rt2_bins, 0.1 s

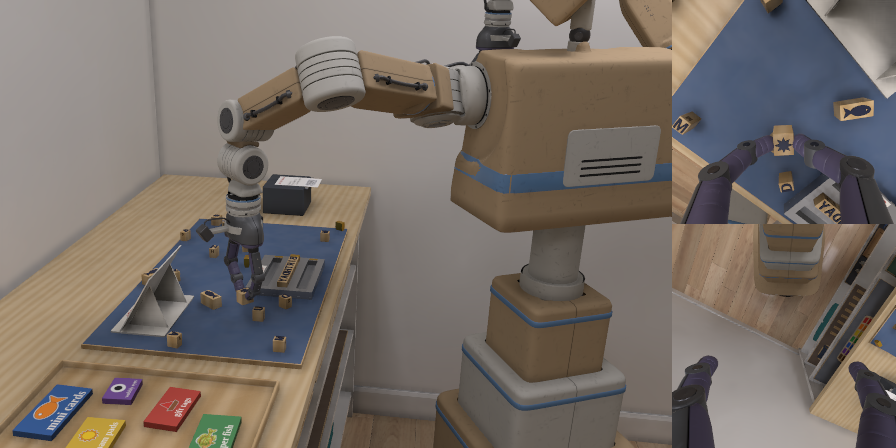R 346 -13 351, 0 0 -100, 0 100 0, 126, tips 0 -74 146, 0 74 147. L 20 633 71, 1 1 -100, 93 37 1, 15, tips 0 16 146, 0 -16 146. Base. Camera -1132 834 629, 89 -29 -35, -30 -95 2

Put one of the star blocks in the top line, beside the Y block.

0 128 128 128 128 128 128 0 128 128 128 128 128 128 147 118 127 128 128 159 254 128 128 128 128 128 128 128 128 128
